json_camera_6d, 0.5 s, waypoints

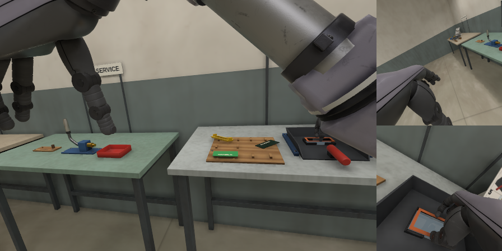R 610 52 890, 1 96 30, 41 -27 87, 20, tips 15 22 124, 23 70 125, 5 45 63, -12 43 55, -28 40 51. L -153 -6 227, -6 89 44, 99 10 -7, 96, tips 15 12 123, 26 -105 124, 5 -106 125, -16 -106 122, -40 -102 103. Base. Camera 371, -10 -96 -26
{"right": {"position": [0.610, 0.052, 0.890], "rotation": [-0.914, -0.114, 0.389, 0.405, -0.274, 0.872], "gripper": 0.020, "thumb": [0.015, 0.022, 0.124], "index": [0.023, 0.070, 0.125], "middle": [0.005, 0.045, 0.063], "ring": [-0.012, 0.043, 0.055], "little": [-0.028, 0.040, 0.051]}, "left": {"position": [-0.153, -0.006, 0.227], "rotation": [0.105, -0.436, 0.894, 0.993, 0.096, -0.069], "gripper": 0.096, "thumb": [0.015, 0.012, 0.123], "index": [0.026, -0.105, 0.124], "middle": [0.005, -0.106, 0.125], "ring": [-0.016, -0.106, 0.122], "little": [-0.040, -0.102, 0.103]}, "base": [0.000, 0.000, 0.000]}

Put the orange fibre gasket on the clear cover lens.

{"right": {"position": [0.611, 0.066, 0.895], "rotation": [-0.915, -0.115, 0.388, 0.405, -0.275, 0.872], "gripper": 0.004, "thumb": [0.016, 0.033, 0.122], "index": [0.022, 0.060, 0.123], "middle": [0.005, 0.045, 0.063], "ring": [-0.012, 0.043, 0.056], "little": [-0.027, 0.040, 0.051]}, "left": {"position": [-0.153, -0.006, 0.227], "rotation": [0.105, -0.436, 0.894, 0.993, 0.096, -0.069], "gripper": 0.096, "thumb": [0.015, 0.012, 0.123], "index": [0.026, -0.105, 0.124], "middle": [0.005, -0.106, 0.125], "ring": [-0.016, -0.106, 0.122], "little": [-0.040, -0.102, 0.103]}, "base": [0.000, 0.000, 0.000]}
